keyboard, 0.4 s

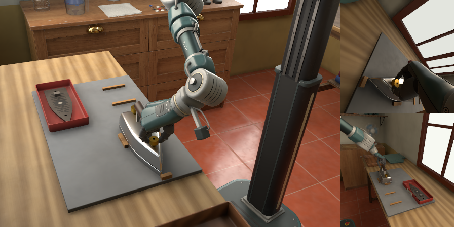R -11 576 737, -4 93 37, -99 0 -11, 8, tips 15 33 124, 16 65 125, 6 45 63, -10 43 56, -22 42 51. Base. Camera 669, 3 55 83, 100 -5 0

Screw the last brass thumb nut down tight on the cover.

> thumb -3 -30 13 index -4 28 11
